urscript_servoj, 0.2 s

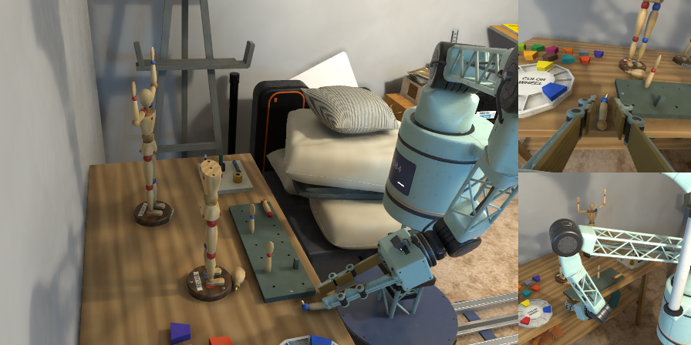R joints -62 71 135 59 -72 26, 537 375 51, 86 -11 -50, -13 -99 0, 34. Torso joints 229. Camera 1000 1130 889, -27 -82 -50, -96 28 7
servoj([-1.0867, 1.2447, 2.3496, 1.0253, -1.2498, 0.4487])
rq_move(205)
set_torso([0.229])

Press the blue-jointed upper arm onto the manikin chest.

servoj([-1.0595, 1.2729, 2.3237, 0.9961, -1.2610, 0.4453])
